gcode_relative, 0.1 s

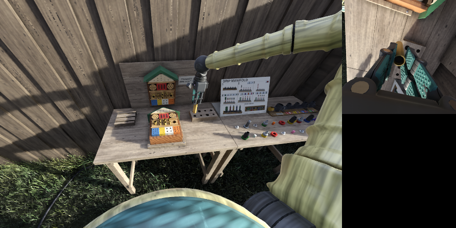R 687 -352 226, 1 -1 -100, 99 -15 1, 20. Base. Camera 131 -24 669, 72 -20 -67, -27 -96 0

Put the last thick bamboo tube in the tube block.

G91 G1 X-4.3 Y23.1 Z-0.8 A0.0 B0.0 C0.0 S0.3
